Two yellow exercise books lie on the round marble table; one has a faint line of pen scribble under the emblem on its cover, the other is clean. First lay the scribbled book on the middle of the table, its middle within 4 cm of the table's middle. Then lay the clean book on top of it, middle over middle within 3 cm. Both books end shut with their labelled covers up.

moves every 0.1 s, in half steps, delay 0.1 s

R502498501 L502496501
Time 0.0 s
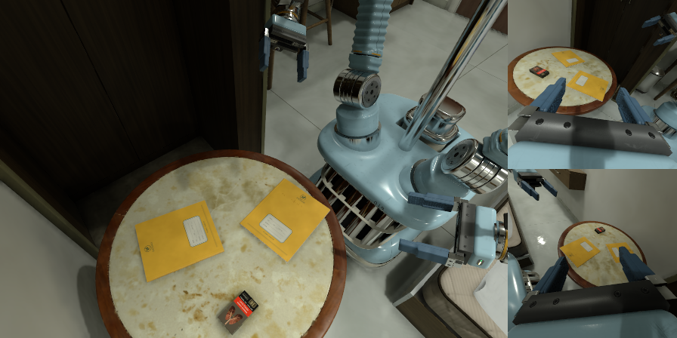C554 R518612400494541409409459488094e592587491 L571629313414529542542496590094e666580346

R502492501 L502492501
R502478501e500482500 L502480501e500482500
R502462501e500464500 L500462500e498464499
R502450501e500456500 L500450500e500456500
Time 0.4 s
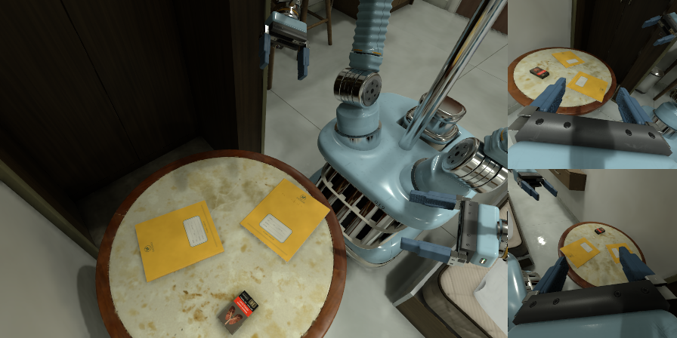C554 R519609400494541409409459488094e592586491 L571626313414529542542496590094e667579346

R499446502e500458500 L502446501e503458504
R499450502e500458500 L502450501e503458504
R502454501e500458500 L502454501e500458500
R503458499e500458500 L502458501e498458499
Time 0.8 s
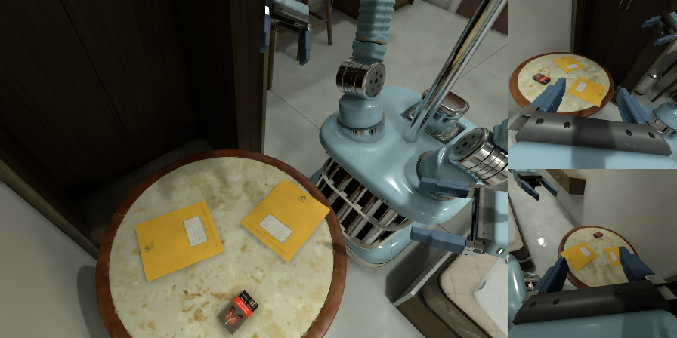C554 R518599400494541409409459488094e592576491 L571615312414529542542496590094e667570347

R502460501e500458500 L501460503e499458497
R502470501e499460502 L499470502e498460495
L500486500
hold
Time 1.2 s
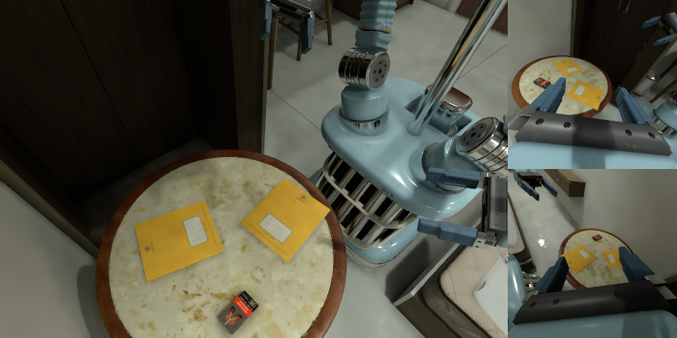C554 R519592400494541409409459488094e592566491 L571609313414529542542496590094e666560346

hold
hold
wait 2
L495496497
L479496487496498503500
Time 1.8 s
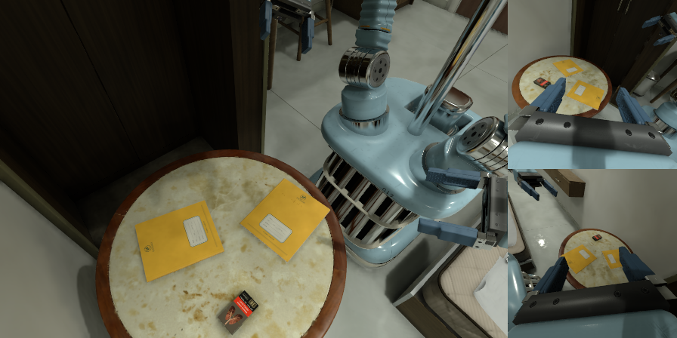C554 R519592400494541409409459488094e592567491 L571609312414529542542496590094e666560346

L459496475492494503500
L438496464489490504500
L413494454486488506500
L392494448485484508500
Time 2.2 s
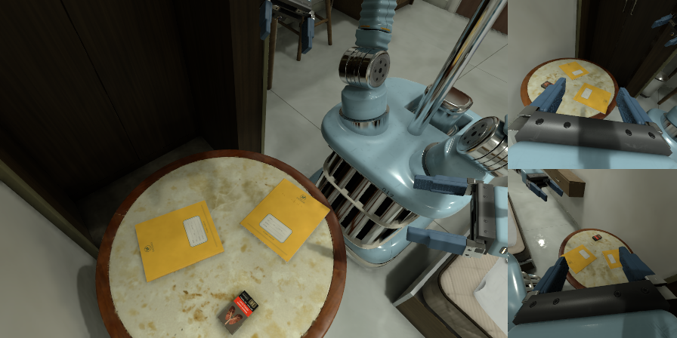C554 R519592400494541409409459488094e592567491 L560609306411529536538502592094e661562338

L373492445484480510500
L357490446484478510500
L342490449486474511500
L333492458488472510500
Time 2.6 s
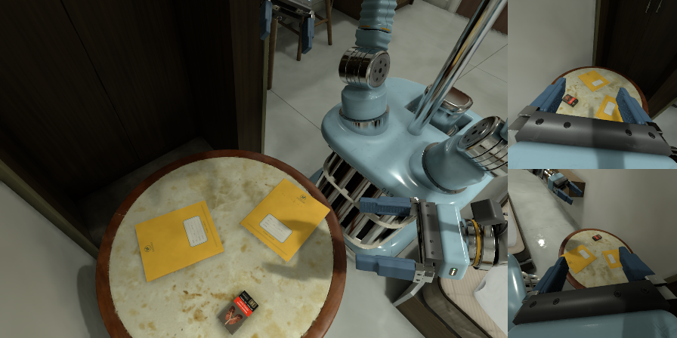C554 R519592400494541409409459488094e592567491 L536608296407528523528514595094e650565329

L333498472492470507500e400544449
L335508484498466504500e395552456
L343520495503464499500e388558468
L351536510507466495500
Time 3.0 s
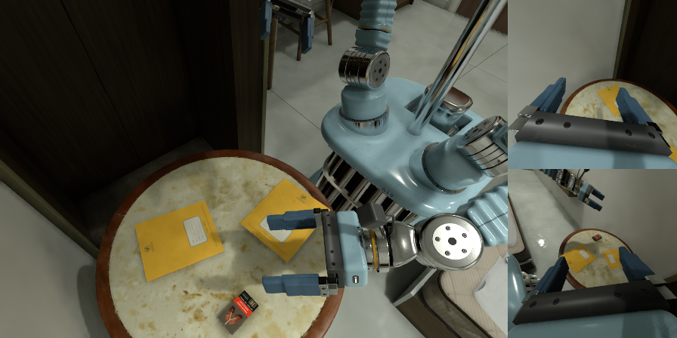C554 R519592400494541409409459488094e593567492 L500609289403524502507520598094e629574318

L368554523512466490500e383570492
L386572534515468483500e387576501
L406586544519470476500e393578513
L427602560520474470500e397576526
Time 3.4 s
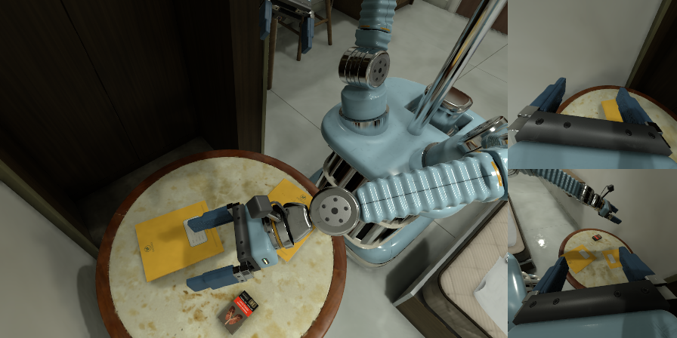C554 R518592400494541409409459488094e593567492 L472620294407532481485513598094e605588316

L448608568519478467500e410572535
L467610573520482465500e422568539
L484604572519486467500e435560539
L495592567515490470500e448554536
